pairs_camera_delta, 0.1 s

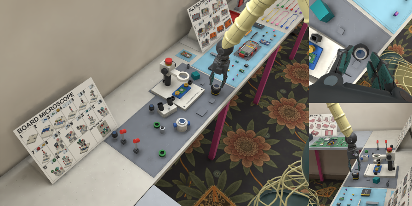R 349 -118 1638, 0 68 73, 93 28 -26, 50. Camera 1204, 0 -68 -73

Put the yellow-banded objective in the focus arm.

position x=+0 y=+7 z=+9 rotation rx=+0.0 ry=-0.2 rz=-0.2
